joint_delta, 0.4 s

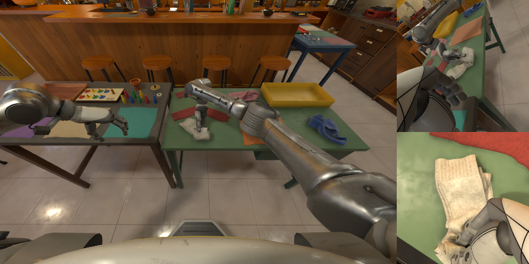R joints 70 12 -58 52 82 -104 50, 617 -5 854, -87 0 -49, 49 0 -87, 2, tips 16 37 136, 24 55 136, 6 56 136, -11 52 131. L joints 8 87 -4 135 99 -58 -15, 461 342 1000, 0 0 -100, -50 87 0, 69, tips 12 -8 134, 25 -94 135, 7 -93 135, -11 -94 131. Torso joints 721. Base. Head 0 50. Camera 133 2 1415, 64 0 -77, 0 -100 0

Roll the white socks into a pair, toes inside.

R527464490395510506441498t503525492i498489496m500492497r500500500 L500500500500500500501501t500500500i500500500m500500500r500500500 B500500500
